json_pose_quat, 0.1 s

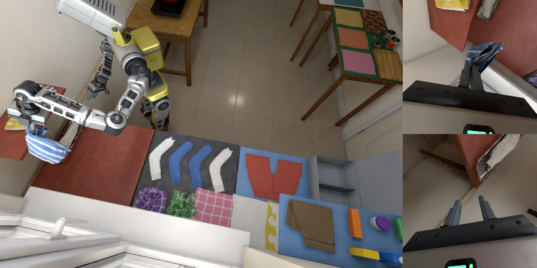R 371 -111 887, 75 0 -67, 58 50 64, 41. L 554 288 1258, 57 1 -82, -72 48 -49, 4. Base. Camera 144 944 1980, -23 -37 -90, -87 50 2
{"right": {"position": [0.371, -0.111, 0.887], "rotation": [0.355, 0.456, 0.791, 0.203], "gripper": 0.041}, "left": {"position": [0.554, 0.288, 1.258], "rotation": [0.257, -0.487, 0.822, -0.147], "gripper": 0.004}, "base": [0.000, 0.000, 0.000]}

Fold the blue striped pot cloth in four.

{"right": {"position": [0.371, -0.112, 0.887]}, "left": {"position": [0.572, 0.283, 1.275], "rotation": [0.283, -0.531, 0.777, -0.184], "gripper": 0.005}}
